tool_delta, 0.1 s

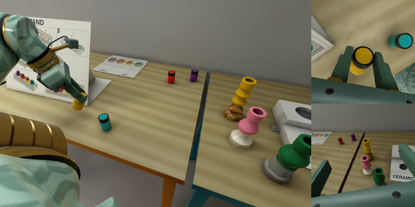R 276 15 32, 3 31 95, 100 -5 -1, 110. L -240 295 377, 33 93 15, 45 -1 -89, 33. Base. Head 49 41. Camera 396, 0 66 75, 100 0 0

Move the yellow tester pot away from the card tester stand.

R500500500 L486502495496516509494 B500500500
